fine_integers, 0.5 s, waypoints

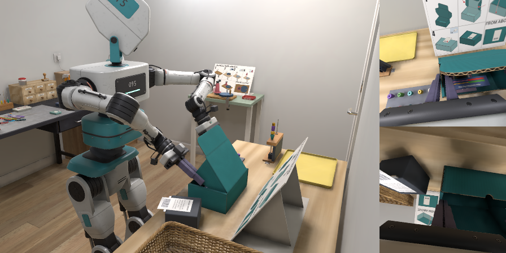R 520 -75 107, 85 0 -53, 1 100 0, 2. L 524 149 132, 61 0 -79, -1 -100 0, 14. Base. Camera 977 -1058 691, -44 84 -32, 88 47 2
52002,-7515,10717,96,21346,-9,210,52425,14912,13171,-29701,112,-10204,1404,0,0,0

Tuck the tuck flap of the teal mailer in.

52018,-7483,10716,104,21298,-31,0,49051,15756,17937,-30089,-1098,-9799,1804,-2,-1,-2
